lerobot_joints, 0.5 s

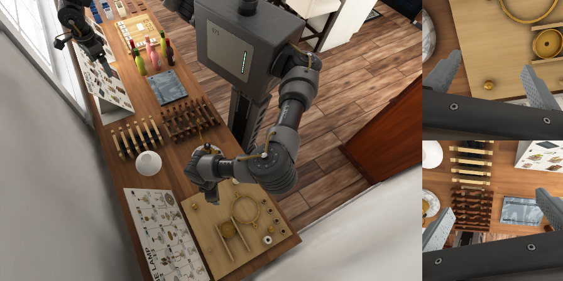R joints 139 40 -129 108 -75 33 149, 483 -344 465, 0 0 -100, 0 -100 0, 110. L joints 96 25 -126 100 -66 6 123, 470 262 159, -16 13 -98, 64 77 -1, 81. Torso joints 868. Base. Camera 678 430 1079, -36 -33 -87, -69 72 0
{"right_j1.pos": 139.4, "right_j2.pos": 40.4, "right_j3.pos": -129.4, "right_j4.pos": 108.3, "right_j5.pos": -75.3, "right_j6.pos": 32.6, "right_j7.pos": 149.4, "right_grip.pos": 100, "left_j1.pos": 95.8, "left_j2.pos": 25.0, "left_j3.pos": -126.4, "left_j4.pos": 100.0, "left_j5.pos": -65.5, "left_j6.pos": 6.4, "left_j7.pos": 122.6, "left_grip.pos": 74, "t1.pos": 868.0, "forward.pos": 0.0, "left.pos": 0.0, "turn_left.pos": 0.0}

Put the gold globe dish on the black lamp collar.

{"right_j1.pos": 139.4, "right_j2.pos": 40.3, "right_j3.pos": -129.4, "right_j4.pos": 108.3, "right_j5.pos": -75.4, "right_j6.pos": 32.7, "right_j7.pos": 149.4, "right_grip.pos": 100, "left_j1.pos": 86.9, "left_j2.pos": 31.7, "left_j3.pos": -125.8, "left_j4.pos": 79.6, "left_j5.pos": -64.3, "left_j6.pos": 6.3, "left_j7.pos": 103.4, "left_grip.pos": 74, "t1.pos": 867.6, "forward.pos": 0.0, "left.pos": 0.0, "turn_left.pos": 0.0}
